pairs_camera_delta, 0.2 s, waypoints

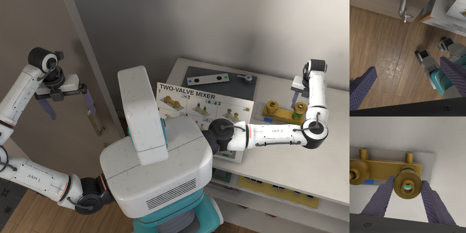R 569 -42 1481, 8 57 82, 89 32 -31, 54. L -354 -13 1142, 8 57 82, 99 -12 -1, 128. Base. Camera 1337, -8 -58 -81

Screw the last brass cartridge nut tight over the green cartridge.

R: position x=+1 y=+8 z=+12 rotation rx=-0.5 ry=+0.1 rz=+0.0 grip=-10 | L: position x=+0 y=+0 z=+0 | base forward=+1 left=+0 turn_left=+0.0
